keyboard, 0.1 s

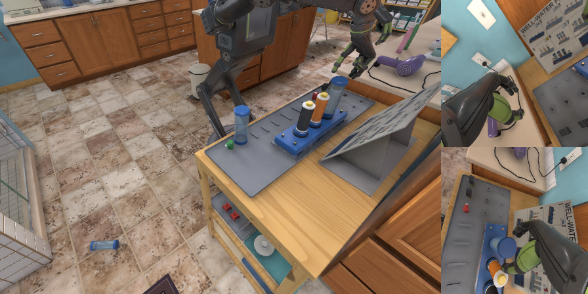R 448 354 739, -32 94 -8, 93 33 16, 73, tips 15 3 124, 23 91 125, 6 91 125, -10 40 64, -22 40 56. L 666 331 992, 2 100 -4, -62 4 79, 41, tips 15 -19 124, 23 -74 126, 6 -75 126, -10 -40 66, -22 -39 60. Base. Camera 1379, -2 70 71, 100 3 0

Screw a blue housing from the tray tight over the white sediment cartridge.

R> w2 q10 little 1 0 1 L> x1
